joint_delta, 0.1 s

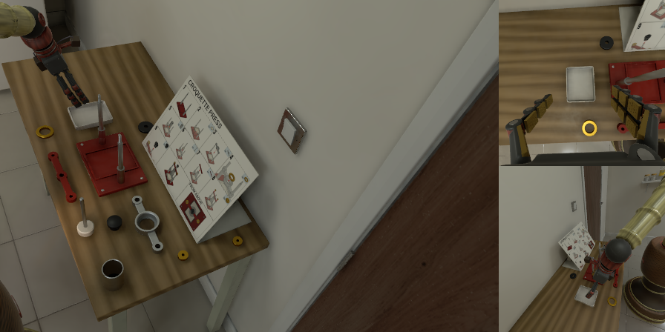R joints -46 29 25 70 -24 46 -110, 604 482 924, 36 -5 -93, -15 -99 0, 120. Torso joints 157. Base. Camera 203 -582 1944, 52 40 -75, 77 -61 20

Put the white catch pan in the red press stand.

R500499499499501503498500 T477 B500500500
